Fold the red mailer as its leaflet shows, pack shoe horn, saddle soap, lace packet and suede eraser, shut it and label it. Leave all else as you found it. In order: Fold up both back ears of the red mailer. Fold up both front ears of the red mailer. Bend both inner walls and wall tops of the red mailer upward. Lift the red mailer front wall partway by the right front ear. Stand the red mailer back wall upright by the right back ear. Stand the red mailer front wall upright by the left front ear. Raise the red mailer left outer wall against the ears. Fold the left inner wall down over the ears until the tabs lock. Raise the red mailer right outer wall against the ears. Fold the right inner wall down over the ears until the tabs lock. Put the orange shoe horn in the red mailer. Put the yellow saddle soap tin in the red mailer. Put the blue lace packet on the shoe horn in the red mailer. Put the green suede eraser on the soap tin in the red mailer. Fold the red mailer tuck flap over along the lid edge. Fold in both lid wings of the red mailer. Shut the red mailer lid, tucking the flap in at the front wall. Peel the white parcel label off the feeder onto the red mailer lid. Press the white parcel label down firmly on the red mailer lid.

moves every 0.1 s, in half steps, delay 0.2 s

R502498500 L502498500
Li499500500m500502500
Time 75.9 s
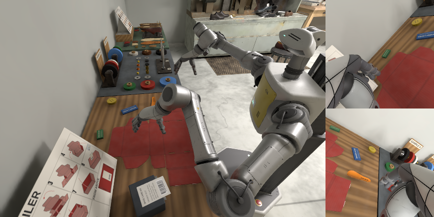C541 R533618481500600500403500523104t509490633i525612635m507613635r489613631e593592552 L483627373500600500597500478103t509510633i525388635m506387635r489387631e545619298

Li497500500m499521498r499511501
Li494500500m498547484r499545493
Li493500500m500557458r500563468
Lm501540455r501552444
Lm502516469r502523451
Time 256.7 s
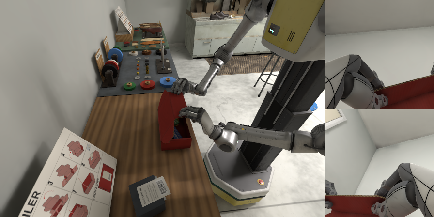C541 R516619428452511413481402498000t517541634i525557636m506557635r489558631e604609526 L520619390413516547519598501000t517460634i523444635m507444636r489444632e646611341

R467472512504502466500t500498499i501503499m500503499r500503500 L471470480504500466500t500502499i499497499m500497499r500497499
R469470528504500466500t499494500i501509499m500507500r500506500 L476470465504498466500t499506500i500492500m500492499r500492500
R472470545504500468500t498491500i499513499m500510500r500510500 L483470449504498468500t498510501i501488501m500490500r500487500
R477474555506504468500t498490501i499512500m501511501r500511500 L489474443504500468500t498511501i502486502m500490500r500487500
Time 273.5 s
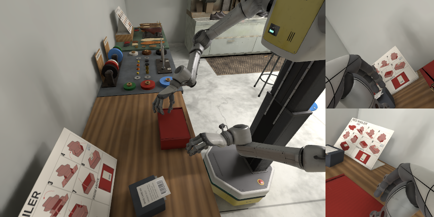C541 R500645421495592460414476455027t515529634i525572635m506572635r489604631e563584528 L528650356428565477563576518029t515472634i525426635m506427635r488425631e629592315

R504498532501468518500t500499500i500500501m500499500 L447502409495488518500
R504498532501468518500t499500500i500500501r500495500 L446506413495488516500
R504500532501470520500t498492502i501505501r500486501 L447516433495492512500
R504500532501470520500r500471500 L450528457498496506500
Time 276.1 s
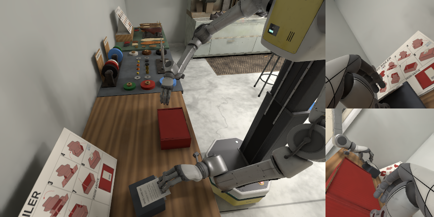C541 R502645442484588455486453413023t515531634i525570635m506570635r489572631e567578543 L498655324421550465546587520030t515473634i525426635m506427635r488425631e609593326

Lt501496500i500503500m500503500r500503500
Lt501494500i500504500m500505500r500505500
Li500505500
Lt501496500i500505500m500505500r500505500
Lt501496500i500505500m500505500r500505500
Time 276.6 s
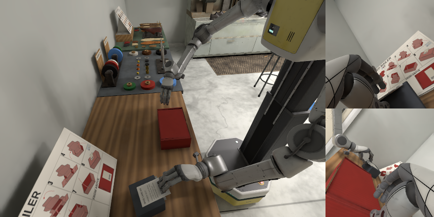C541 R502645442484588455486453413023t515531634i525570635m506570635r489572631e567578543 L498655324421550465546587520022t515468634i525429635m506430635r488429631e609593326

Lt501496500i500505500m500505500r500505500
Lt501496500i500505500m500505500r500505500
Lt501496500i500505500m500505500r500505500
Lt501496500i500505500m500505500r500505500
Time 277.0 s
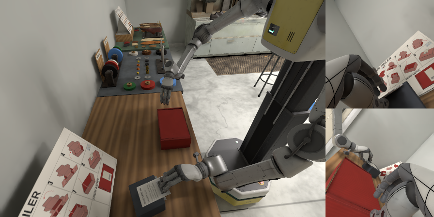C541 R502645442484588455486453413023t515531634i525570635m506570635r489572631e567578543 L498655324421550465546587520011t516463634i525436635m506436635r488435631e609593326

Lt501496500i500505500m500505500r500505500
Lt501496500i500505500m500505500r500505500
Lt500499500i500501500m500501500r500505500
Lt500494497i499503498m500502498r500505500
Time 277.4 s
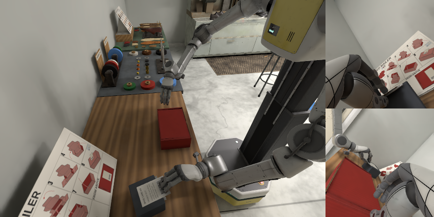C541 R502645442484588455486453413023t515531634i525570635m506570635r489572631e567578543 L498655324421550465546587520002t517459634i525441636m506442636r488441631e609593326

L502498500t501488495i498506497m500503497
Lt501486495i498507497m500504498r500503499
Lt501488496m500504498r501504498
L502492500t501488496
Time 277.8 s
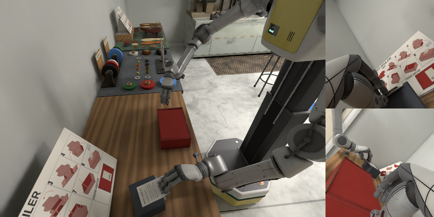C541 R502645442484588455486453413023t515531634i525570635m506570635r489572631e567578543 L498655324421550465546587520000t517458633i525443635m507442635r488445632e608593326

L502482502t501489496
L502468502t500489496
L502452502t500489497
L504442502t500490497r500501500e508474464
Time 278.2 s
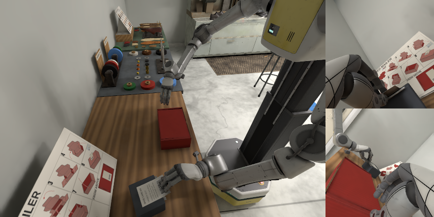C541 R502645442484588455486453413023t515531634i525570635m506570635r489572631e567578542 L498653323421550465546587520000t517456633i524443635m507443635r489446631e609592325

L502438498t500491497i499506498
L502438500t500491496
L506438502t500491496i499507497m499505498
L515440517t499491496
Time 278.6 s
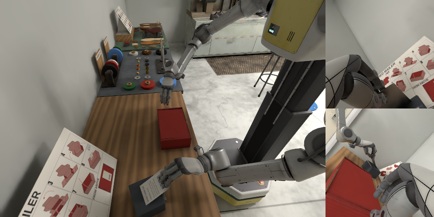C541 R502645442484588455486453413023t515531634i525570635m506570635r489572631e567578543 L498641324421550465546586520000t518455633i524443635m507443635r489448631e612587317

L524442535500502502500t499490497
L527458563500506502500t499490497i499506498m500504499
L523480593500510502500t499490497e497512512
L518496611500512502500t499490497m500504498e487522527
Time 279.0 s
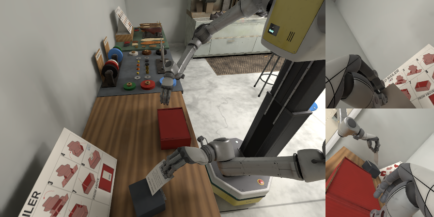C541 R502645442484588455486453413023t515531634i525570635m506570635r489572631e567578542 L501630328421550466546586520000t518456633i524443635m506443635r489448631e616583311

L514500617500512500500t499490496i499507497e484530535
L514502615500512500500t499490496e484532539
L516502617500512500500t499490496e482532543
L516500615500512502500t499490497i499507498m500505498e482530545
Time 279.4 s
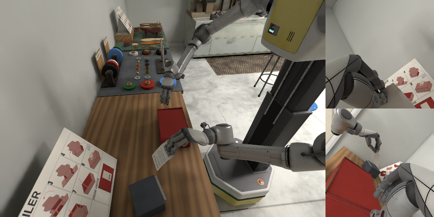C541 R502645442484588455486453413023t515531634i525570635m506570635r489572631e567578542 L505629351418550472548586516000t518456633i525443635m506443635r489448631e616587315

R502498500 L516500615500512502500t499490497e481530549
L516502615500512500500t499490497e481530551
L516502613500512500500t499489496e481528553
L516502613500512500500t499489496e481528555
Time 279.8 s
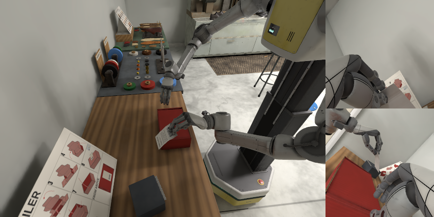C541 R502645442484588455486453413023t515531634i525570635m506570635r489572631e567578542 L508629376416550479548587512000t518456634i525444635m507443635r489448631e613594324

L516500613500512500500t499489496e479526559
L516500615500512500500t498489496e479524561
L514500613500514500500t498489496e479522565
L511500589t498489496e485516551
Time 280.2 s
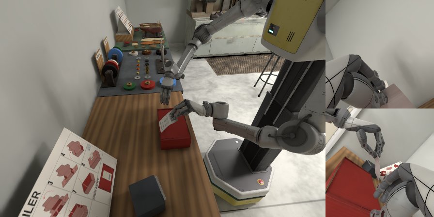C541 R502645442484588455486453413023t515531634i525570635m506570635r489572631e567578542 L511630400414550486549587508000t518456634i525444635m507443635r489448631e609600336

L508500542t498489496
L504498508502502500500t498489496
L502498496t498489496
Lt498489496
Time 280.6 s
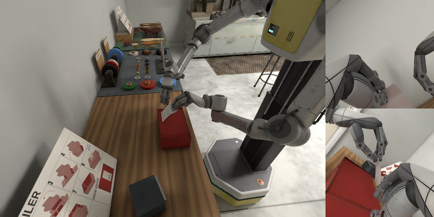C541 R502645443484588455486453413023t515531634i525570635m506570635r489572631e566578542 L513630415414550490549587505000t518456634i525444635m507443635r489448631e607604346

L502508496500502500500t498489496
L498526496t498489496
L498538496500502498500t498489496
L506538498500502494500t498489496
